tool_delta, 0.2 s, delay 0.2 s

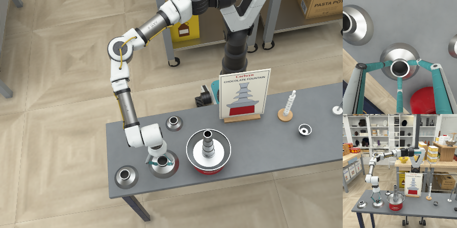R -209 1476 558, 0 100 0, 87 0 49, 49, tips 0 -30 199, 27 16 199, -27 16 199. Base. Camera 1519, -10 87 48, 99 11 0

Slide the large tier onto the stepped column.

R498504459500500500485t500517496i477486493m521489494
